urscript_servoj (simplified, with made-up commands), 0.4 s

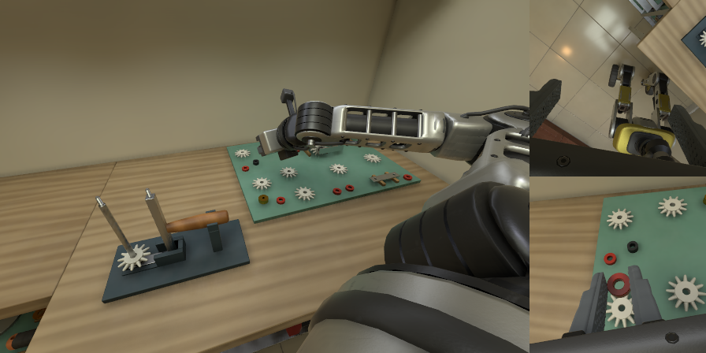R joints 113 97 -115 130 -137 60 61, 445 -423 994, 76 -21 -62, -27 -96 0, 23. L joints -21 147 56 75 140 -115 36, 365 233 1301, 0 0 -100, 0 -100 0, 110. Torso joints 382. Base. Head -46 37. Camera 101 -62 1270, 56 -57 -60, -72 -70 0
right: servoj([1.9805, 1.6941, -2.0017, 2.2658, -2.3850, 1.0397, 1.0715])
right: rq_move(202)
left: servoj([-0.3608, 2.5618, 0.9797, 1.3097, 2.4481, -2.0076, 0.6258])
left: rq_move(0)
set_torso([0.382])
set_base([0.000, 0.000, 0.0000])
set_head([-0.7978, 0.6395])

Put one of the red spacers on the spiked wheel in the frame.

right: servoj([2.0920, 1.3155, -1.9928, 2.4031, -2.3226, 1.3720, 1.4617])
right: rq_move(220)
left: servoj([-0.3604, 2.5592, 0.9793, 1.3143, 2.4481, -2.0050, 0.6271])
set_torso([0.383])
